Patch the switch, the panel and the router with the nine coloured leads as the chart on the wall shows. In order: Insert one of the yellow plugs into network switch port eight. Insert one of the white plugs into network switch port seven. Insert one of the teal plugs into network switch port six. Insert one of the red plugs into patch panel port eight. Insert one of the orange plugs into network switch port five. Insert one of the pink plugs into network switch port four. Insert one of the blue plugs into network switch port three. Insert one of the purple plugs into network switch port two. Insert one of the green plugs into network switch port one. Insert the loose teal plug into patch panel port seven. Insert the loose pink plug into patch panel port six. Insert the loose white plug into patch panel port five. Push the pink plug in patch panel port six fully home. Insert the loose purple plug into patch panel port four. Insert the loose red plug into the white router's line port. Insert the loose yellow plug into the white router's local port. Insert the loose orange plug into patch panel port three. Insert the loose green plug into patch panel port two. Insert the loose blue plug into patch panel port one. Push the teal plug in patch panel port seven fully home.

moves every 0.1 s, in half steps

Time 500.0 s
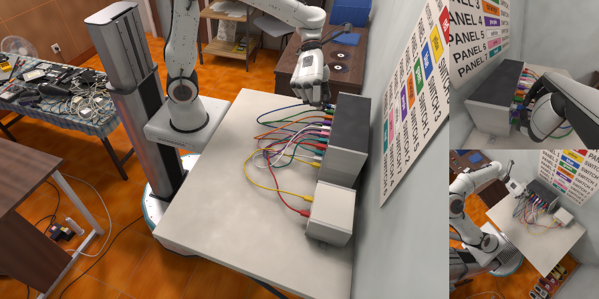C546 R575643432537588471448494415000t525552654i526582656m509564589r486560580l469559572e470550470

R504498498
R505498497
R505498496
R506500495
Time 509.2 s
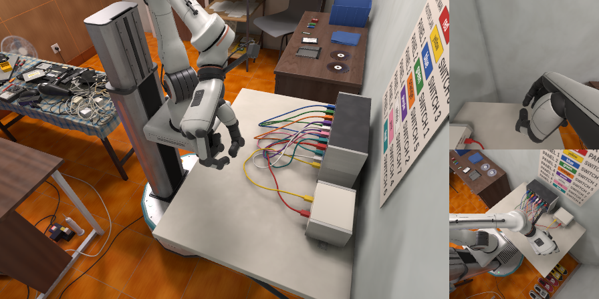C546 R495618353540586469437501422000t525550653i526582655m509561604r486558592l470556584e436552491

Rt499497502i499503502m500500503r500500502l500500502
R504502498i499502501
R522510494502494499500
R546518489504488500500
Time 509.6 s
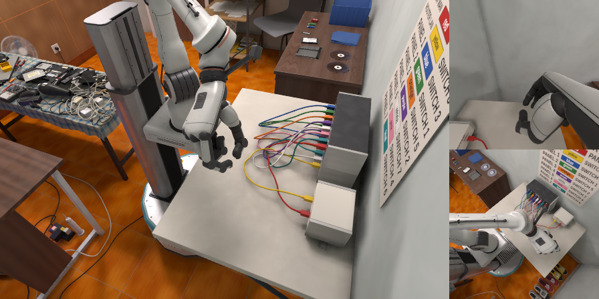C546 R497619353541587471439502421003t524549654i525584656m509561606r486557594l470556584e437551489

R566526491504484500500
R581530497504482500500
R586530508504482500500i501500500
R586530523506484499500m499500500
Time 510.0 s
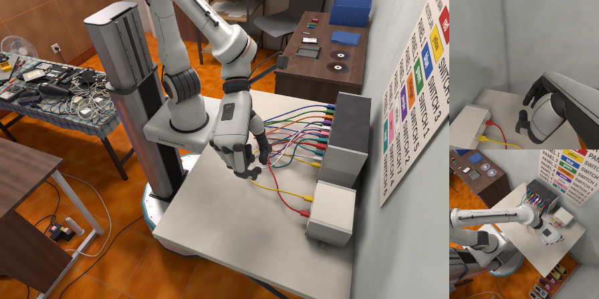C546 R516627354543588481450505413004t524548654i526585657m509562606r486557594l470556585e441549480

R585528540504488500500
R578524552502490499500i499500500m500501500
R571520562502492499500m501500500
R566518570504494498500
